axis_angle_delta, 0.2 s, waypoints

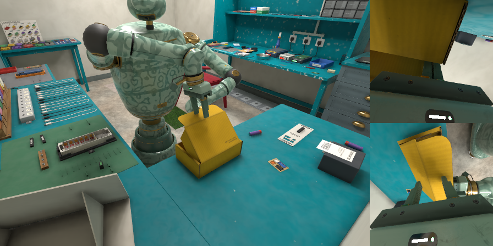R 531 -40 198, 18 11 -98, -98 2 -18, 50. L 546 80 96, 100 1 -5, -1 100 0, 2. Base. Camera 1046 -491 578, -69 50 -53, 59 81 -1

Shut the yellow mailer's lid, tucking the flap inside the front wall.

right position: 0.4 -0.3 -2.0; rotation: -0.03 -0.95 -0.30 0.6; gripper: 5.0
left position: 0.0 0.0 0.1; rotation: -0.23 0.92 0.31 1.2; gripper: 0.0
base: 0.1 0.1 0.0
